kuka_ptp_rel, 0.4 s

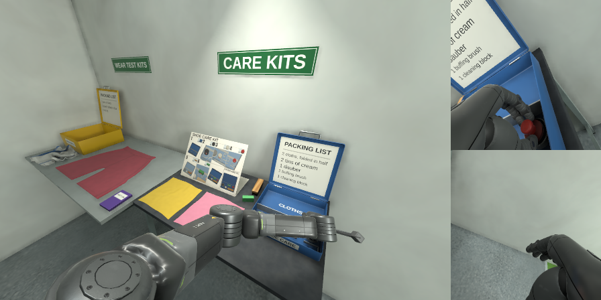R joints 116 82 -123 126 -122 56 -125, 411 -342 194, 0 0 -100, 100 0 0, 96, tips 15 -12 123, 21 106 124, 4 106 125, -13 107 122, -28 104 102. L joints 59 19 -71 65 16 -69 79, 644 162 38, 13 5 -99, -89 -42 -14, 19, tips 15 -30 123, 23 -64 125, 6 -64 125, -10 -43 56, -22 -42 51. Torso joints 341. Base. Head 47 26. Camera 61 65 664, 61 65 -45, 73 -69 -1

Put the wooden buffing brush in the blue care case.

L: PTP_REL {A1 0.63, A2 0.57, A3 0.49, A4 1.68, A5 0.58, A6 -1.53, A7 -0.58}
L: GRIP(22.1)
L: SET_middle({middle_x 0.0, middle_y -1.2, middle_z 0.0})
L: SET_ring({ring_x 0.2, ring_y 0.7, ring_z 2.0})
L: SET_little({little_x -0.2, little_y 0.0, little_z 1.7})
